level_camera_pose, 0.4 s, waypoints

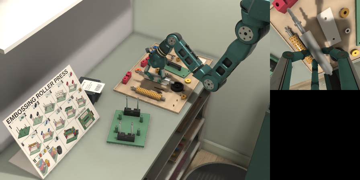R 123 1213 1518, 0 100 1, 100 0 4, 32, tips 0 -22 150, 27 15 153, -18 10 150. Base. Camera 1303, 1 65 76, 100 -1 0
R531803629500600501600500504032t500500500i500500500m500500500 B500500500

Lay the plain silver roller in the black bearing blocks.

R522777639496594534593491537017t500506498i482490492m509494495
